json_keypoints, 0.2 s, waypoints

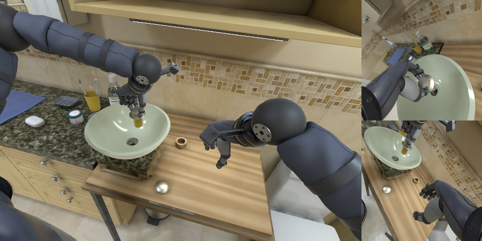R 428 -177 1133, 1 0 -100, 73 68 1, 47, tips 15 15 124, 21 78 125, 4 78 125, -13 79 122, -27 80 110. L 495 128 1121, 2 2 -100, -40 -92 -3, 29, tips 15 -25 124, 24 -68 125, 5 -69 125, -10 -42 56, -22 -42 51. Camera 107 -207 1481, 72 31 -62, 44 -89 7
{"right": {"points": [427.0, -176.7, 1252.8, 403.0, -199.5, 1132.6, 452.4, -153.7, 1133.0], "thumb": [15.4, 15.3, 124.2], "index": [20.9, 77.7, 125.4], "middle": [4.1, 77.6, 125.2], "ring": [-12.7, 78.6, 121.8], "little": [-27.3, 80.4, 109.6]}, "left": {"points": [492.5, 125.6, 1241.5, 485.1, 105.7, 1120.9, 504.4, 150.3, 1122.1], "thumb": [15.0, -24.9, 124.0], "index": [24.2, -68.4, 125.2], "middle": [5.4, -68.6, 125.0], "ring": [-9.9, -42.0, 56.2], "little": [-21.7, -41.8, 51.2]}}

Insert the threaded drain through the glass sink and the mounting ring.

{"right": {"points": [426.9, -176.9, 1253.0, 403.1, -199.8, 1132.9, 452.5, -153.8, 1133.2], "thumb": [15.1, 14.7, 124.0], "index": [20.9, 77.9, 125.2], "middle": [4.1, 77.2, 125.1], "ring": [-12.7, 77.8, 121.8], "little": [-27.4, 80.5, 109.6]}, "left": {"points": [471.9, 150.7, 1178.8, 466.1, 134.1, 1058.9, 478.0, 166.4, 1058.8], "thumb": [20.4, -65.8, 105.0], "index": [20.9, -46.6, 117.9], "middle": [5.8, -48.5, 116.0], "ring": [-10.0, -42.2, 55.9], "little": [-21.0, -40.9, 51.8]}}
